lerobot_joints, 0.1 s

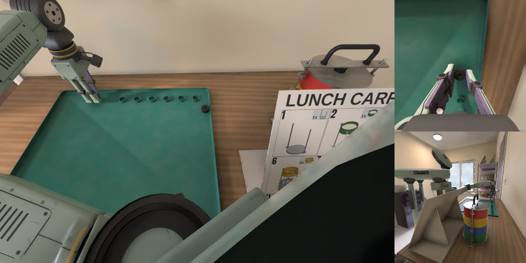R joints -47 103 82 87 78 98 81, 778 19 35, 0 0 -100, 84 -54 0, 25. Torso joints 619. Base. Head -33 55. Camera 217 -39 438, 48 -31 -82, -54 -84 0
{"j1.pos": -47.0, "j2.pos": 102.8, "j3.pos": 82.3, "j4.pos": 87.4, "j5.pos": 77.6, "j6.pos": 98.0, "j7.pos": 80.6, "grip.pos": 20, "t1.pos": 619.3, "forward.pos": 0.0, "left.pos": 0.0, "turn_left.pos": 0.0, "pan.pos": -33.0, "tilt.pos": 54.9}

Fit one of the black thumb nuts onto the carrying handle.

{"j1.pos": -46.7, "j2.pos": 104.7, "j3.pos": 80.6, "j4.pos": 87.8, "j5.pos": 75.7, "j6.pos": 99.6, "j7.pos": 79.3, "grip.pos": 16, "t1.pos": 619.3, "forward.pos": -0.1, "left.pos": 0.0, "turn_left.pos": 0.0, "pan.pos": -33.0, "tilt.pos": 54.9}
